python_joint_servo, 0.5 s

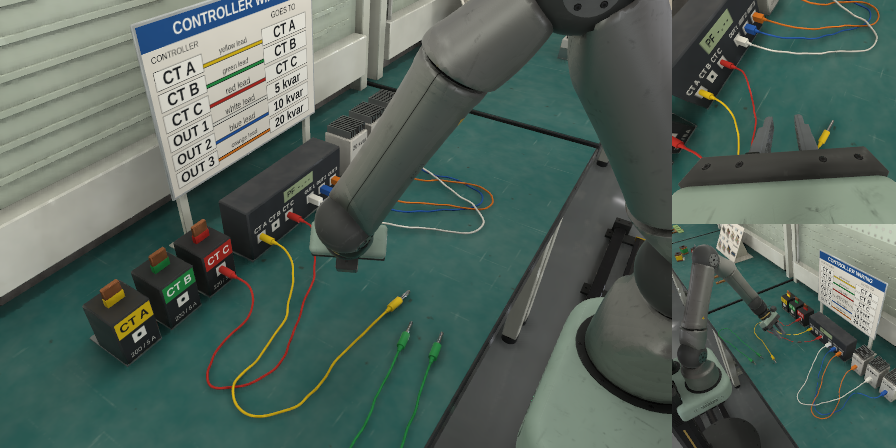R joints -32 29 -10 126 119 -40 138, 481 37 111, 30 -55 -78, -88 -48 0, 30. Torso joints 504. Base. Camera 139 584 684, 44 -65 -62, -83 -56 0
arm.servo_j([-0.553, 0.500, -0.171, 2.191, 2.071, -0.693, 2.407])
arm.gripper.move(0.030)
torso.move(0.504)
base.move(0.000, 0.000, 0.000)

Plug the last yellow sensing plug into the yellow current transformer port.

arm.servo_j([-0.489, 0.557, -0.124, 2.171, 2.468, -0.800, 2.567])
